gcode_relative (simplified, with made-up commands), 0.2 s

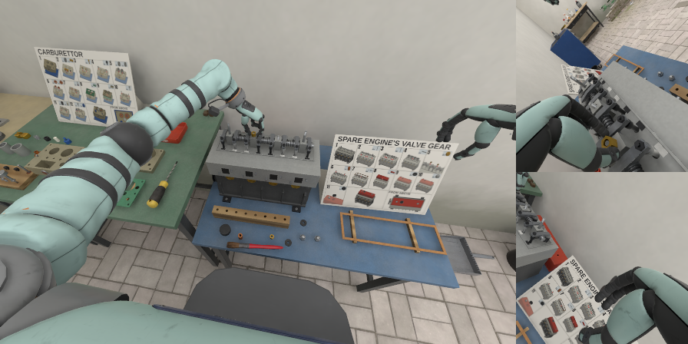R 428 -330 1167, 0 0 -100, 98 21 0, 36, tips 12 15 104, 18 64 106, 3 63 105. L 576 108 1008, 0 0 -100, -2 100 0, 7, tips 12 -26 104, 13 -54 105, 6 -36 54. Base. Head 9 51. Camera 90 11 1458, 59 10 -80, 16 -99 -1

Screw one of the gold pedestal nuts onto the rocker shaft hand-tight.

T1 G91 G1 X0.0 Y0.0 Z0.0 A0.0 B0.0 C0.0 S35.6
T2 G91 G1 X0.3 Y0.4 Z-0.4 A0.5 B0.0 C20.2 S5.3
